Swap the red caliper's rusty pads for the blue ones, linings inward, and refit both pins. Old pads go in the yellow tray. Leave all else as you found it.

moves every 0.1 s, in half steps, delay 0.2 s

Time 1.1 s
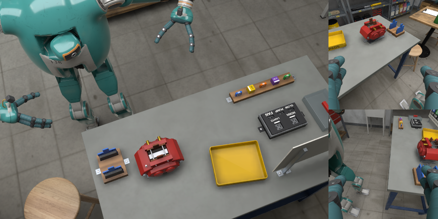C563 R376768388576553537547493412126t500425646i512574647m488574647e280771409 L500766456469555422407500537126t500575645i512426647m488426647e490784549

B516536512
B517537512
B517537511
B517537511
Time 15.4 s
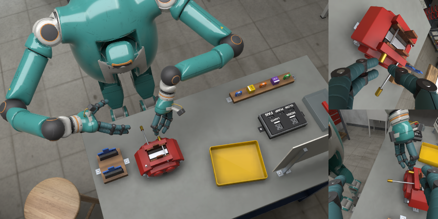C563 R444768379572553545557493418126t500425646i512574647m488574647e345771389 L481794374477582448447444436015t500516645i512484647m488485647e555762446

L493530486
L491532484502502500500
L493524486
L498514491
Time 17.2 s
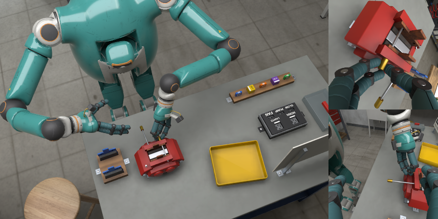C563 R444768379572553545557493418126t500425646i512574647m488574647e345771389 L480800371476582449446445436000t500509645i512488647m488498645e552765445

Lm500514491
Lt500470480
hold
Li500532482
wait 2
L496500518
L489500532
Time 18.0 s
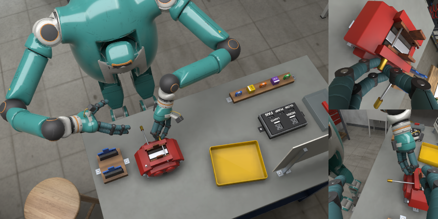C563 R444768379572553545557493418126t500425646i512574647m488574647e345771389 L479800370476582449447445436000t500507644i512488647m488504641e552765445

L485500542
L485500544
L482500545
L481500545
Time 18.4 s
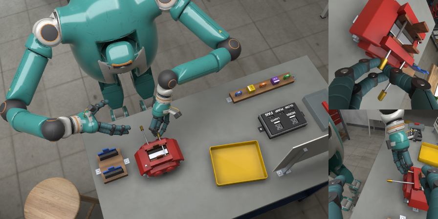C563 R444768379572553545557493418126t500425646i512574647m488574647e345771389 L478800376477582448447445436000t500507644i512488647m488504641e553766446

L481500543
L481500543e502498502
L483500541
L484498538
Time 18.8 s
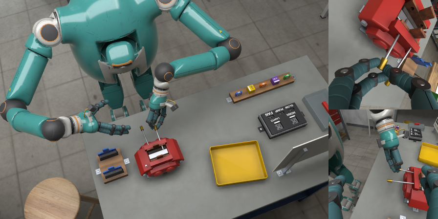C563 R444769379572553545557493418126t500425646i512574647m488574647e345771389 L475800384477582448447445436000t500507644i512488647m488504641e553767447

L488498526
hold
Lt500471481
L494500507
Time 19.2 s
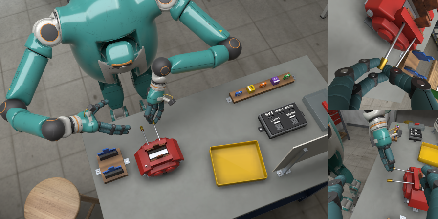C563 R444768379572553545557493418126t500425646i512574647m488574647e345771389 L473800389477582448447445436000t500507644i512488647m488504641e554767448

Lt500477486i500526487m500511493
L496498507t500492496i500509497m500504498
Lt500501500i500499500m500499500
Lt500502500i500498500m500498500
L497498505500500500500t500502500i500497500m500497500
Lt500503500i500497500m500496500
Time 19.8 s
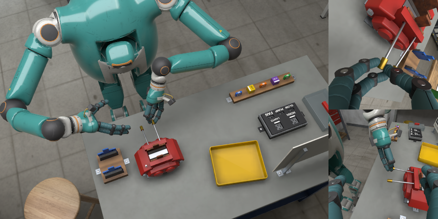C563 R444768379572553545557493418126t500425646i512574647m488574647e345771389 L473800389477583449447445436000t500509644i512487647m488502642e554767448

L502498500t500506500i500495499m500487502
L507482507498504498500t500507501i500496499m500486504
L512466513497512495500i500500499m500488504
L515464499494528491500t500503501m500492503
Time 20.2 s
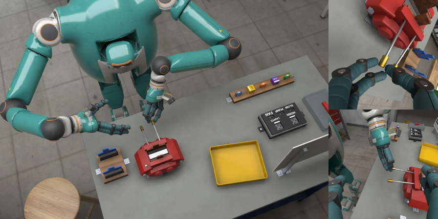C563 R444768379572553545557493418126t500425646i512574647m488574647e345771389 L473800390477583449447445436006t500512644i512483647m488497642e554767448

L516474483491542486500
L516480473487548485500t500501500
L517484469487550485500
L517484469485552485500m500499500
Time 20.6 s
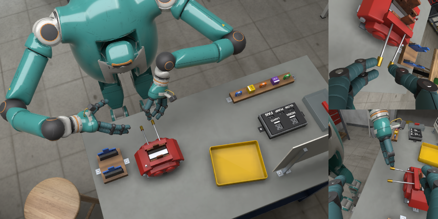C563 R444768379572553545557493418126t500425646i512574647m488574647e345771389 L475793390473582450431447451017t500517645i512482646m488484647e558760450

L515484468483552484500
L513486468481550484500
L515486468480550486500
L515486468478550487500
